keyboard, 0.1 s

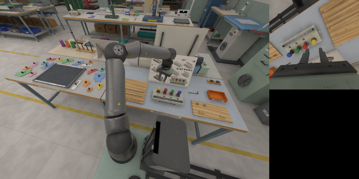R 225 532 553, 0 100 0, -79 0 61, 34. Base. Camera 735, 0 77 64, 100 0 0

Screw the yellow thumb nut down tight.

esc
